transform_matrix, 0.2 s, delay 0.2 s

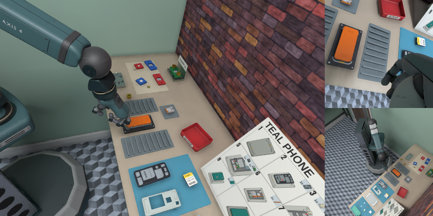R 258 -376 135, -19 39 -90, 39 -81 -43, 30, tips 16 16 107, 16 78 108, 6 44 74. Base. Camera -24 -701 665, 62 30 -72, 57 -81 15
matrix: 0.902 0.389 -0.186 0.258 0.431 -0.814 0.390 -0.376 0.001 -0.432 -0.902 0.135; gripper: 0.030; thumb: 0.016 0.016 0.107; index: 0.016 0.078 0.108; middle: 0.006 0.044 0.074
base: 0.000 0.000 0.000

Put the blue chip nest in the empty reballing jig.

matrix: 0.902 0.389 -0.185 0.258 0.431 -0.814 0.390 -0.375 0.001 -0.431 -0.902 0.135; thumb: 0.016 0.015 0.107; index: 0.015 0.079 0.107; middle: 0.006 0.044 0.075
base: 0.000 0.000 0.237
